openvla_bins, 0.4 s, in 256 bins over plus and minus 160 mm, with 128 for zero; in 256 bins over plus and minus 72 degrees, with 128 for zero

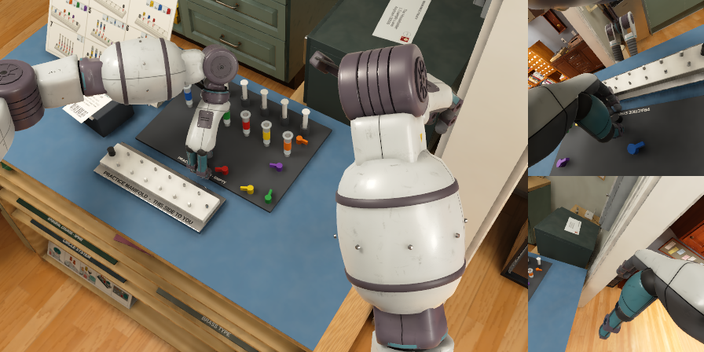R 212 -51 881, 2 57 82, 76 -54 36, 119, tips 21 -14 152, 30 130 154, 6 130 155. L -145 -38 1440, 2 57 82, 22 -80 55, 30, tips 21 -33 153, 34 -83 154, 9 -83 154. Base. Camera 1189, -2 -57 -82

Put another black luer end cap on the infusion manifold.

128 128 128 128 128 128 255 128 128 128 128 128 128 128 128 128 128 128 128 128 128 128 45 128 125 128 128 131 128 128 132 128 128 128 128
